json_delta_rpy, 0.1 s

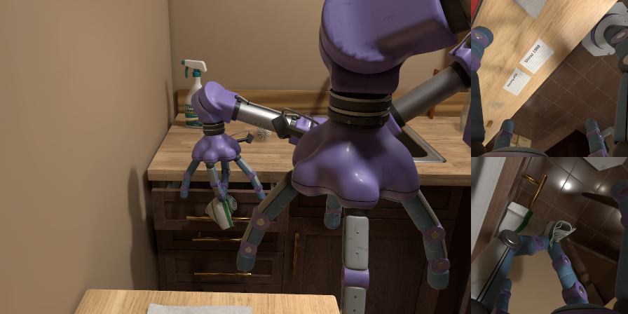R 693 -214 900, -11 10 -99, 15 99 8, 0, tips 0 -14 177, 115 0 177, 3 6 181, -116 0 177. L 444 406 1149, 0 0 -100, 0 -100 0, 195, tips 0 110 179, 110 0 179, 0 -110 179, -110 0 179. Camera 510 821 1456, 13 -91 -39, -99 -14 0

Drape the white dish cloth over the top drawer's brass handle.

{"right": {"position": {"x": 0.9, "y": -9.9, "z": 0.2}, "rotation": {"roll": -2.7, "pitch": 0.6, "yaw": 2.7}}, "left": {"position": {"x": 0.0, "y": -0.1, "z": 0.0}}}
